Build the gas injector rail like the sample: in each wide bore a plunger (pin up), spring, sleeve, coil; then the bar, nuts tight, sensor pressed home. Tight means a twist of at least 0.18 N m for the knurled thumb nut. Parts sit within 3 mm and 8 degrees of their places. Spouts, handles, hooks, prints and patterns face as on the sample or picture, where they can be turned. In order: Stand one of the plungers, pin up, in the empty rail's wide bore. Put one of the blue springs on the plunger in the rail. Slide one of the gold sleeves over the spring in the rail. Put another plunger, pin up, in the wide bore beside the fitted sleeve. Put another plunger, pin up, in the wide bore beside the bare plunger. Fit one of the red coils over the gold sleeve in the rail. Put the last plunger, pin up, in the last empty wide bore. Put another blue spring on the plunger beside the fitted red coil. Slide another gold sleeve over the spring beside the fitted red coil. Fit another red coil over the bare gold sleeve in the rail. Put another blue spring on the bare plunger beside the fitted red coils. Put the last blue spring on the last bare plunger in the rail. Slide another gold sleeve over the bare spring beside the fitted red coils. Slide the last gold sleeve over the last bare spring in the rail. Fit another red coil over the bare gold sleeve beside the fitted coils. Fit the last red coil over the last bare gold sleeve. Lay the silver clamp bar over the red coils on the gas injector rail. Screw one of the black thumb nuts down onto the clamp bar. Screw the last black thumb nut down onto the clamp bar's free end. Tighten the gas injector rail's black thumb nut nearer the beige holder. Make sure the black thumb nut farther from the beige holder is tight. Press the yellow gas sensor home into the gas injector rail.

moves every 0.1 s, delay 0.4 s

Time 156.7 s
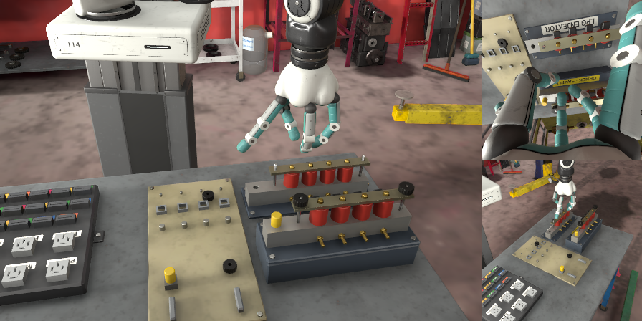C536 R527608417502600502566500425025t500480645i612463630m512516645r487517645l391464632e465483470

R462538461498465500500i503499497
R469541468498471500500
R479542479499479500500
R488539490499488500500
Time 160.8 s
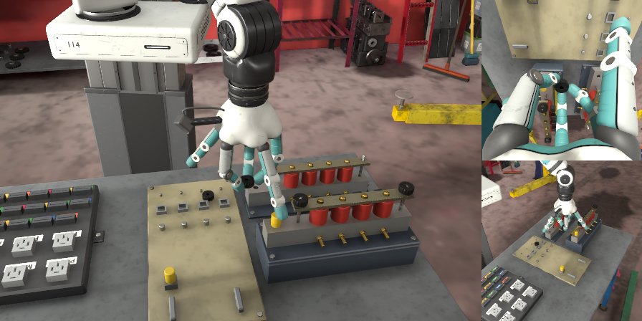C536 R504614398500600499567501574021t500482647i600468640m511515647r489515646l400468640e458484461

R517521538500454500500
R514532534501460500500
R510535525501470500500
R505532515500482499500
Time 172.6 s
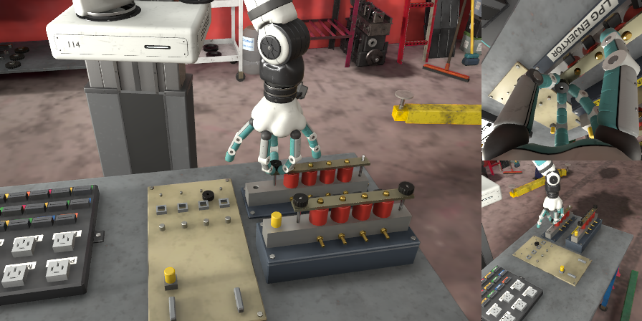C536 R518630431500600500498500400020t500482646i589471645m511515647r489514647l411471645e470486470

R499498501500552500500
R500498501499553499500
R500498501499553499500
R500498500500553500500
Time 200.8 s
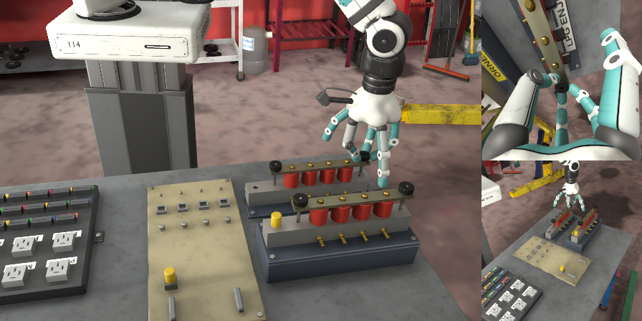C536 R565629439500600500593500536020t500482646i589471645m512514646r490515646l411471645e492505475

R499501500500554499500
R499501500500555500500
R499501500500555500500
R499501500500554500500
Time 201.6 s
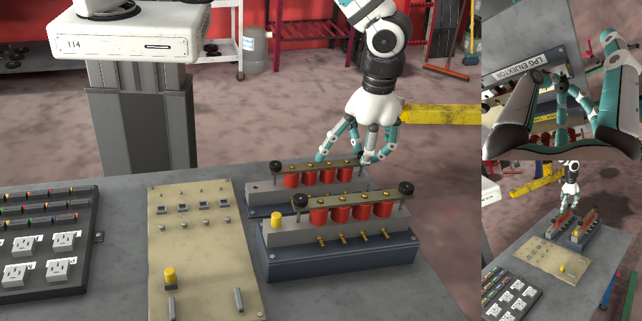C536 R565629439500600500544500410020t500482646i589471645m511515646r489515646l411471645e492505475

R499500500500555500500
R498500500500554500500
R499501501499554500500
R499501501499554500500
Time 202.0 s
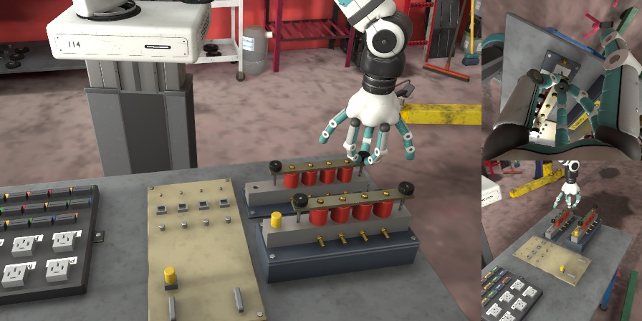C536 R565629439500600500458500409020t500482646i589471645m510515646r489515646l411471645e492505475

R498500500500554499500
R498500500500541499500
R499501500500520500500
hold
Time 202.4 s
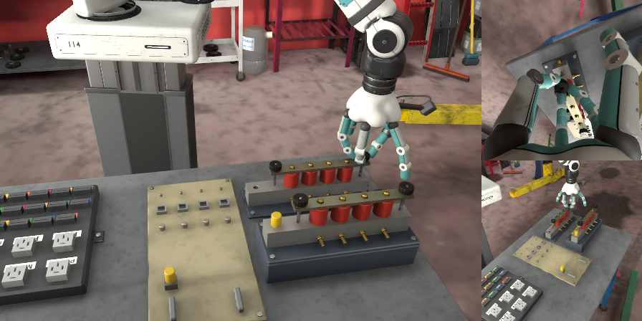C536 R565629439500600500410500457020t500482646i589471645m510515646r489515646l411471645e492505475

hold
R499499500
hold
hold
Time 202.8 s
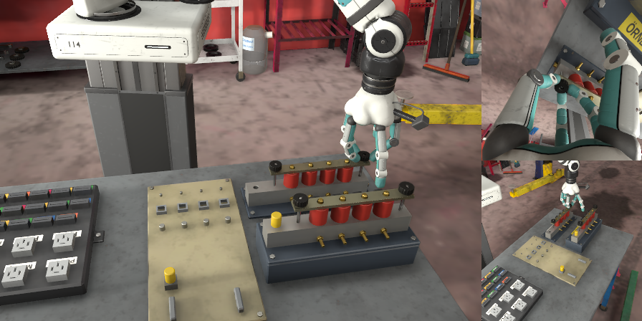C536 R565629439500600500402500522021t500482646i589471645m510515646r489515646l411471645e491504475

hold
hold
R499499501
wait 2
R499500501500497500500t500509495m495494496
R498501501500491500500t500504498m498497498r502497498
R498500501500474500500t500499500m501500500r500501500
R499500501500457500500m501500500r500501500
R499500501500449500500m501501500r500501500
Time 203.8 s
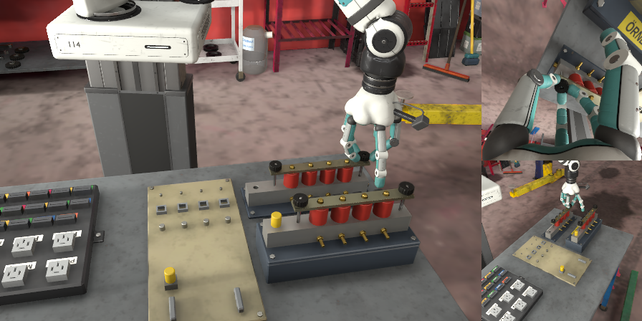C536 R565629439500600500403500522021t500482646i589471645m510515646r489515646l411471645e491504475

R499500501500447500500t500500499
R498499500500447500500t500498500i502499499m501502500r499502500l498500499
R498499500500447500500t500495500m502503500r498503500
R499499500500447500500t500495500
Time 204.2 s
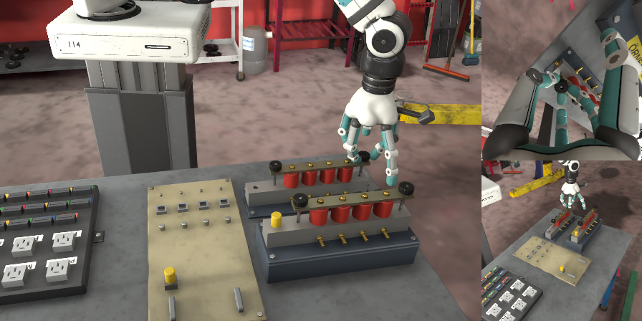C536 R565629439500600500401500486023t500481647i589471645m511516646r488516646l411471645e492505475

R499499501500447500500t500497500i504499498l496498498
R499499501500447500500i511496494m501501500l488496492
R499498501500447500500i513496492l487496492
R499499501500447500500i512496492l486495490
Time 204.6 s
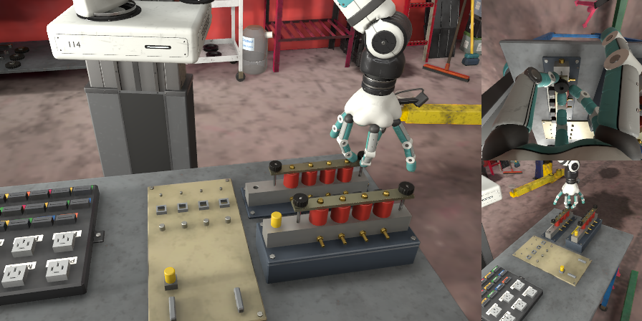C536 R565630439500600500439500420028t500478646i590471644m512518646r487518646l410471645e492505475

R499499501500447500500i510497492m501500500l489496491
R499499501500447500500i508498494l492497493
R499499500500447500500i506498496
R499499500500447500500
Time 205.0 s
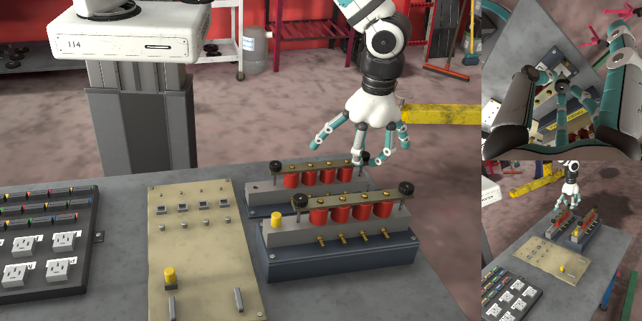C536 R565630439500600500513500401033t500475646i600468639m514520646r486519647l400468639e492505475

R499499501500447500500i502499498
R499499501500447500500l499500499
R499499501500447500500
R499499501500447500500
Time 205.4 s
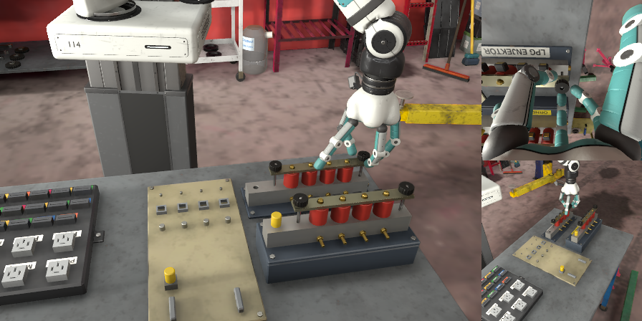C536 R565630439500600500580500439033t500475646i611464631m514520646r486519647l389464630e492504475

R499499501500447500500
R499499501500447500500
R499499500500447500500
R499499500499447500500
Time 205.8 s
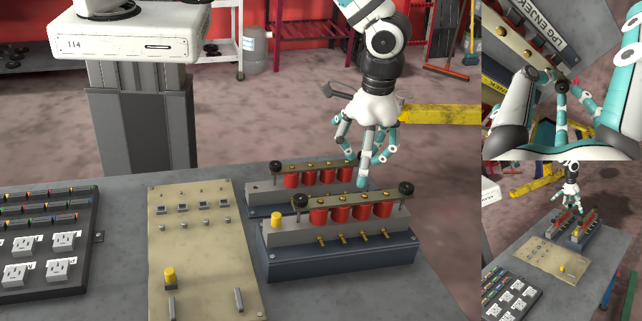C536 R565630439500600500600500504033t500475646i612463629m514520646r486519647l388463629e492505475

R499499501499447500500
R499498501500447500500t500501500m499500500r500499500
R499498501500447500500t500504500m497497500r503496500
R499499501500447500500t500505500m497496500
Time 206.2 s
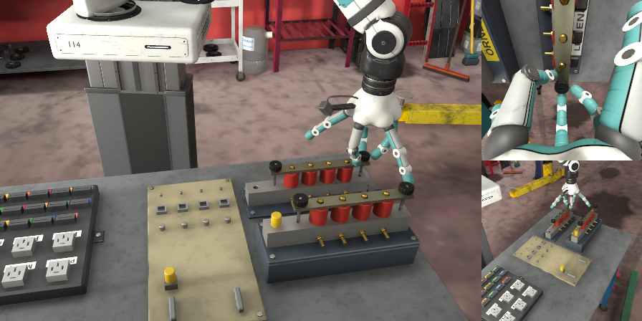C536 R565630439500600500560500580033t500475646i613463629m514520646r486519647l387463629e492505474

R499499501500447500500t500505500m497496500r503496500
R499499501500447500500t500505500m497496500r503496500
R499499500500461500500t500505500m497496500r501499500
R498499500500482500500t500502498m499497498r502498498l500500501
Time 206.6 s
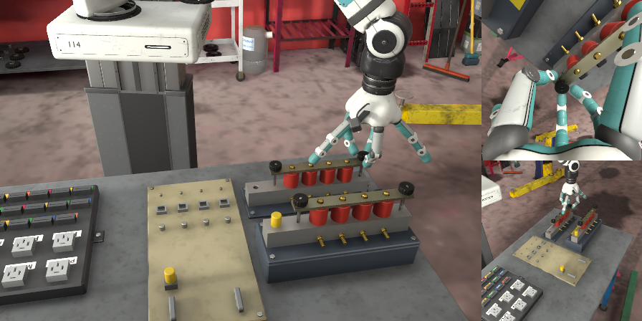C536 R565630439500600500486500599031t500476647i613463629m514519647r487518647l387463629e492505475

Rt500506496i497501503m497494496r505495496l502501502
Rt500507496i494502505m497494496r506493496l506502505
Ri494502505l506502505
R499499501500514500500i494502505l506502505
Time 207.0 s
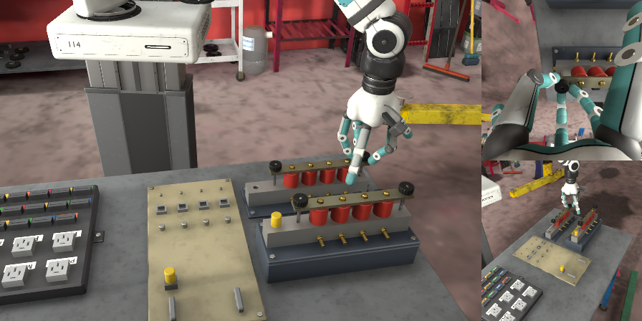C536 R565630439500600500425500566023t500481647i613463629m511516648r488515648l387463629e492505475

R499499501500535500500i494502505l506502505
R499499500500549499500t500508496i494502504m496495497l506502505
R499499500500553499500t500509495i494502504m495495496r505493495l506502504
R499498500500553500500t500510495i494502504m494493496r506491495l506502504
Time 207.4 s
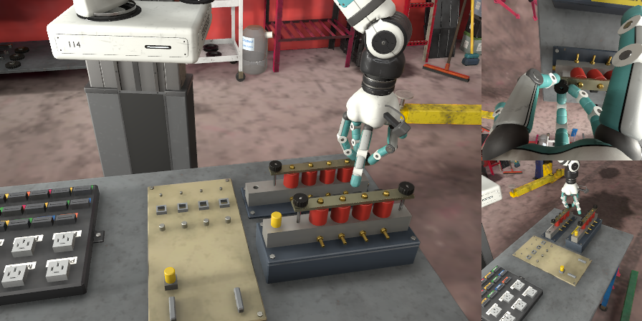C536 R565630439500600500423500563021t500482646i608465633m510515646r489515647l392465633e492505475

R499499500500554500500i493502504l507502504
R499498501500554500500i493502504l507502504
R499498501500554500500i493502504m494493495l507502504
R499499500500553500500i494502503r505490494l506502503
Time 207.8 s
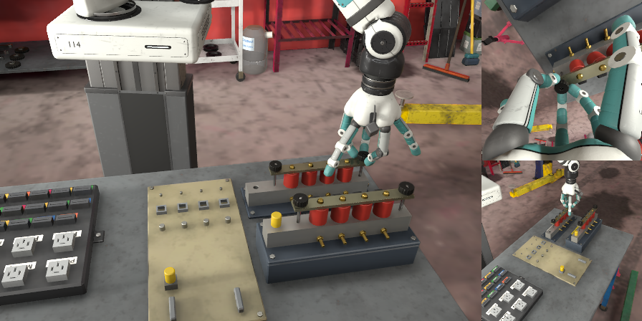C536 R565630439500600500474500597021t500482646i601467638m511515646r490515647l399467638e491504475

R499499500500553500500
R499498500500554500500
R499498500500554500500
R499498500500553500500
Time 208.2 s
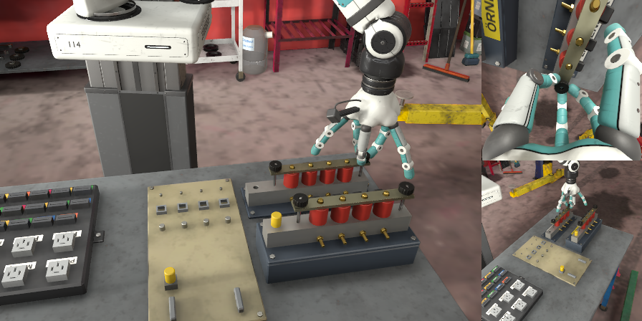C536 R565630439500600500551500586021t500482646i593470643m511515646r490515647l407470643e491504475

R499498501500553500500
R499498501500554500500
R499498500500554500500
R498498500500554499500
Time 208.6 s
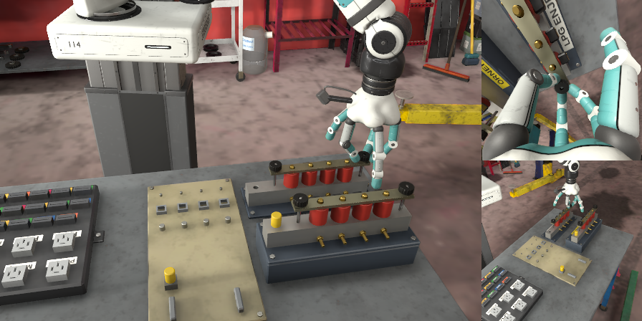C536 R565630439500600500597500524021t500482646i589471645m511515646r490515646l410471645e492505475

R498498500500554499500m493494496
R499498501500553500500
R499498501500553500500
R499498500500554500500
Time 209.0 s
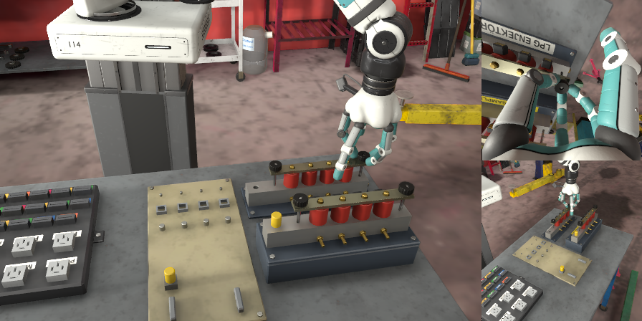C536 R565630439499600500585501448020t500482646i589471645m511515646r490515646l410471645e492505475

R498498500500554500500
R498498501500553500500
R499498501500553500500
R499498501500554500500
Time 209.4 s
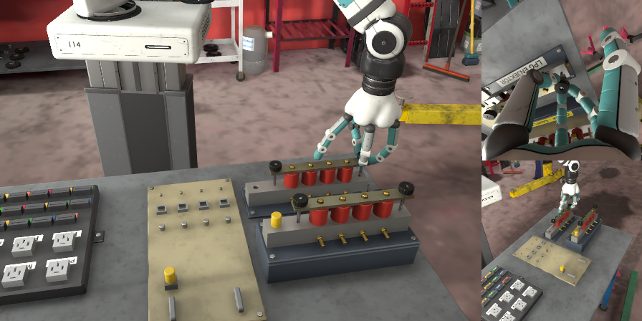C536 R565630439500600500523500403020t500482646i589471645m511515646r489515646l410471645e492505475

R499498501499554500500
R499498501499554500500
R499498501500554500500
R499498501500553500500
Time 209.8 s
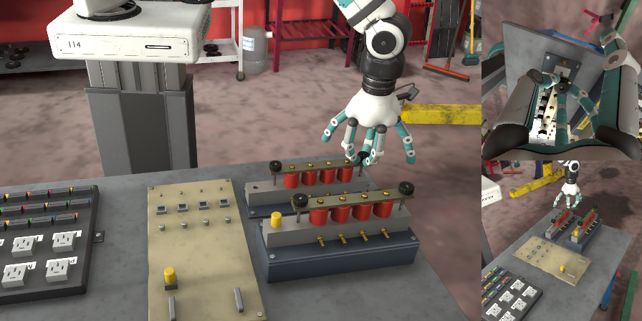C536 R565630439500600500447500415020t500482646i589471645m510515646r489515646l410471645e492505474

R499498501500547500500
R499498501500527500500
R499498501500509500500
Rt500508496m495496497r504493496
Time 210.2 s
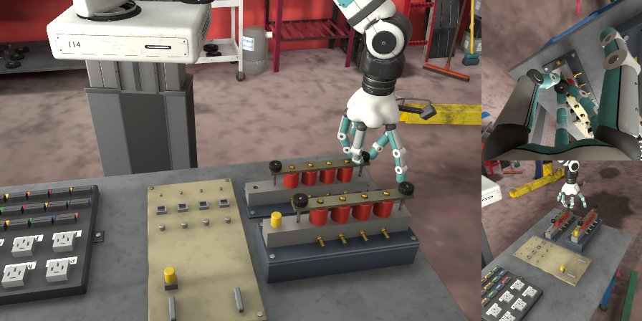C536 R565630439500600500402500479020t500482646i589471645m510515646r489515646l410471645e492505474

Rt500507496
Rm496497497r503493496
hold
R499497501
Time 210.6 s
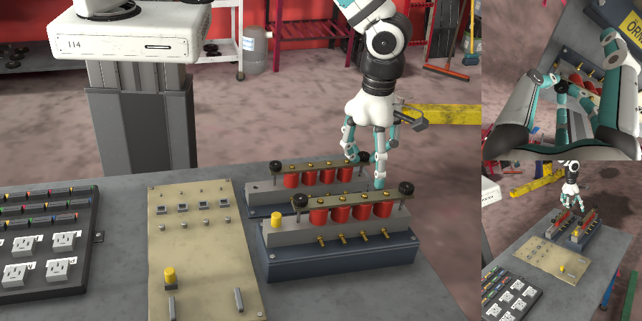C536 R565630439499600500403499523020t500482646i589471645m510515646r489515646l410471645e492505474

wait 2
R499497501499497499500t500506497m496496498r503494497
R499497501499491499500t500503499m498498499r502497499
R499498501500474500500t500499500m501500500r501500500
R499498501500457500500m501500500r500501500
R499499501500449500500m501500499
R499499501500447500500t500499499m501501499r500501499
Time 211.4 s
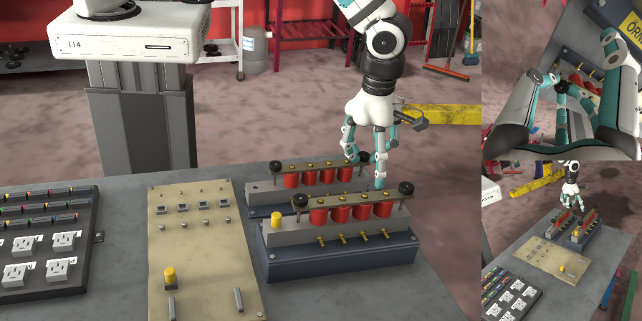C536 R565630439500600500402500521021t500482646i589471645m510516646r488515647l410471645e492504475

R499499501500447501500t500498500m501502500r499502500
R499499501500447500500t500496500m503503500r498503500
R498499501500447500500i504499498m502502500r498503500l496499498
R498499500500447500500i514496492m502501500l488496493
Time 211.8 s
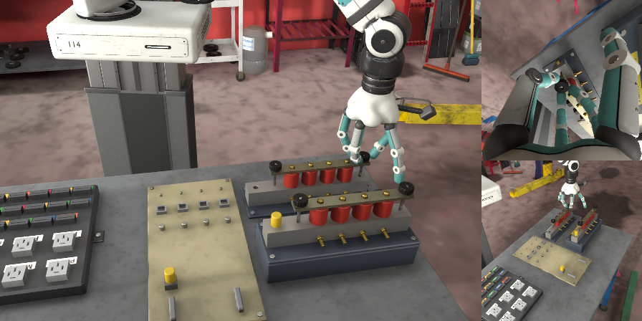C536 R565629439500600500405500468024t500480646i589471645m511517646r487516647l410471645e491504475

R499499500500447500500i516495491l484495490
R499499501500447500500i515495490l485495490
R499499501500447500500i511496492m501501501l488496491
R499499501500447500500i507498494
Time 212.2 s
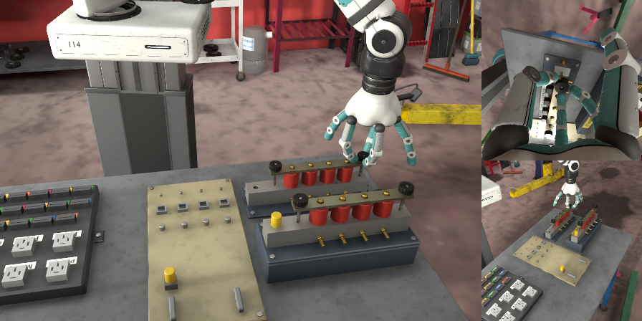C536 R565629439500600500456500410030t500477646i590471645m513519646r486518647l410471644e491504475

R499499500500447500500i504499496l496499496
R499499501500447500500t500499500i502499498l498499498
R499499501500447500500i504499496
R499499501500447500500i504499496
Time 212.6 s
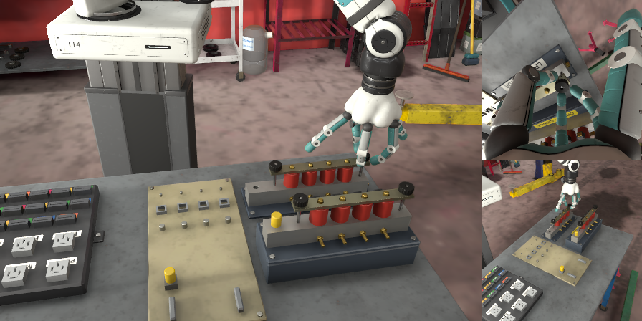C536 R565629439500600500533500405032t500476646i608465633m514519646r485519647l392465633e491504475

R499499500499447500500
R499499501499447500500
R499499501500447500500i503499497
R499499501500447500500
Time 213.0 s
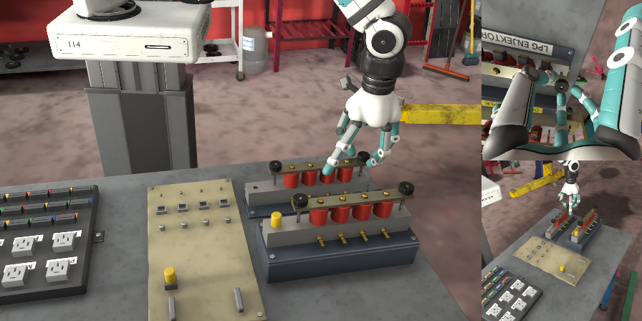C536 R565629439500600500590500456033t500475646i611464631m514520647r485520647l387463629e491504475

R499499500500447500500
R499498501500447500500
R498499501500447500500
R498499501500447500500
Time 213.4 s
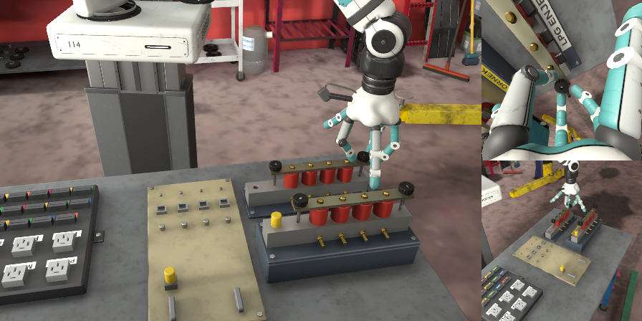C536 R565630439500600500597500523033t500475646i611464631m514520647r485520647l387463629e492504475

R499499501499447500500i501499499m499499500r501499500
R499499501499447500500t500504501m497496500r503496500
R499499501500447500500m497495500
R499498500500447500500t500505500m497495500r504496500
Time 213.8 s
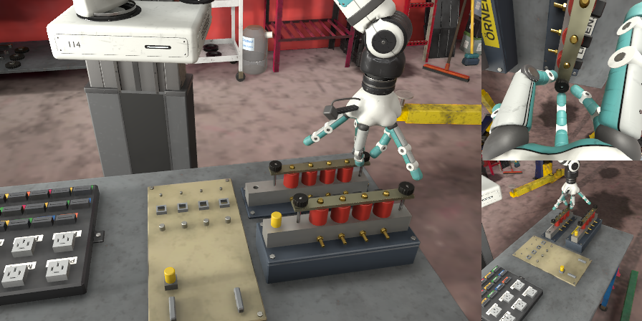C536 R565629439500600500552500585033t500475646i612464630m514520647r485520647l387463629e491504475

R499499500500448500500t500506500m497495500r504496500
R499499501500461500500t500506500m498497500r501499500
R499499501500482500500t500502499m498498499r502498499
Rt500505496i499501501m496494496r504495496l502501502
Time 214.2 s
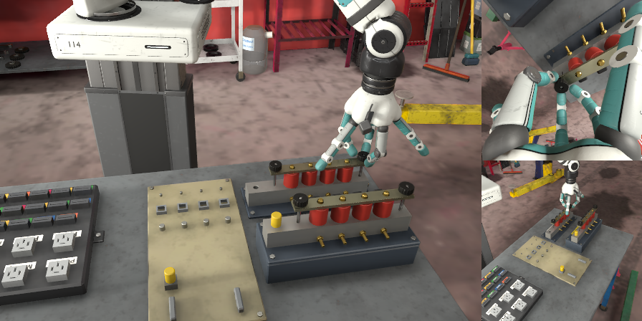C536 R565630439500600500476500597029t500477647i612463630m513518647r487518647l387463629e492504475

R499499501500500500500t500509493i496502504m494491494r506491494l506502505
Rt500511493i493502506m494491494r507491494l506502505
R499498500500514499500t500511494i494502505l506502505
R499498500500535499500i494502505l506502505
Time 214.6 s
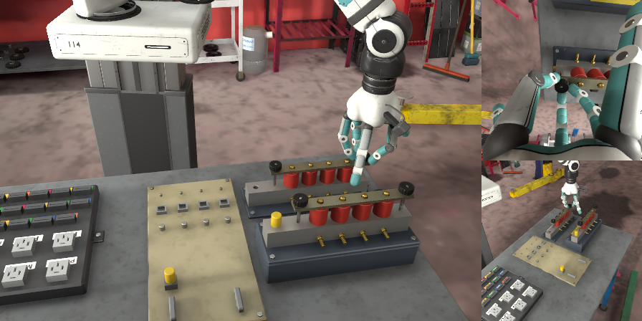C536 R565629439500600500423500563022t500481648i613463629m511516648r488516648l387463629e492504475

R499498501500549500500i494502505l506502505
R500498501500553500500i494502505l506502504
R499498500500553500500i496501503r505491495l506502504
R499498500500554500500l506502504
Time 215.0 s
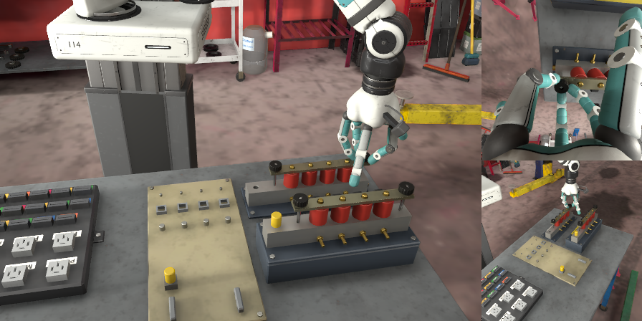C536 R565630439500600500428500569020t500482646i607465635m511514647r489515647l393465634e492504475

R499498500500554500500l506502504
R499498500500553500500
R499498500500553500500
R499498500499554500500
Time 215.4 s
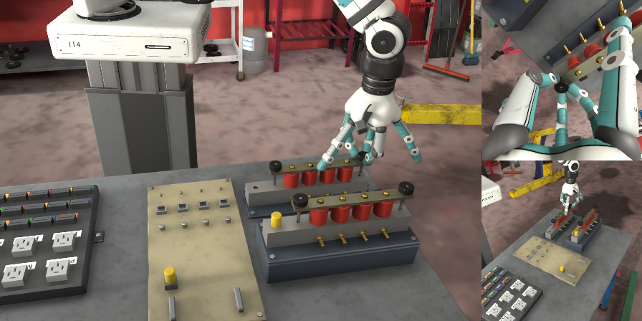C536 R565630439500600500494500600020t500482646i600467640m511514647r490515647l401468640e492504475

R499498501499554500500
R499498501500554500500
R499498500500553500500
R499498500500553500500
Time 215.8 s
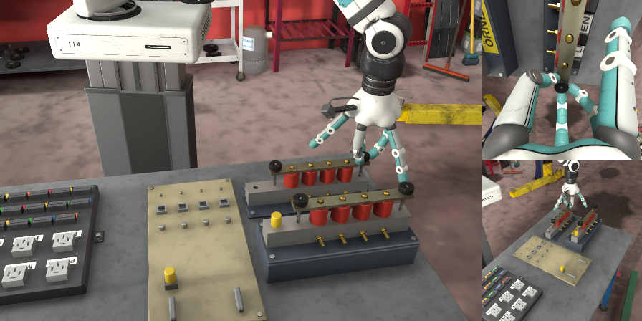C536 R565630439500600500567500574020t500482646i600467640m511514647r490515647l406469644e492505474

R498498501500554499500
R498498501500554499500
R499498501500553500500
R499498501500553500500
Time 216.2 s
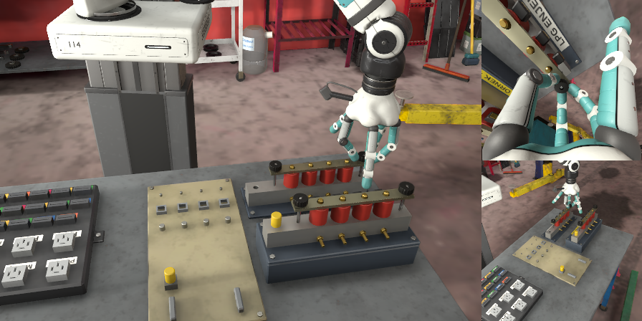C536 R565630439500600500600500504020t500482646i600467640m511514647r490515647l407470644e492505475

R498498501500554500500m492493495r504491495
R498498501500554500500
R499498501500554500500
R499498501500553500500
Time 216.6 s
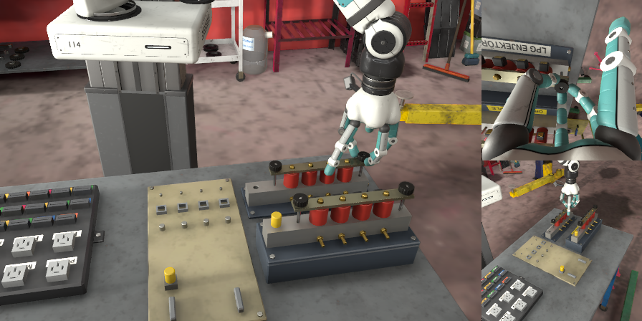C536 R565630439500600500573500432020t500482646i600467640m511514647r490515647l407470644e492504475

R498498501500553500500
R498498501500554499500
R499497501500554499500
R499497501500554500500
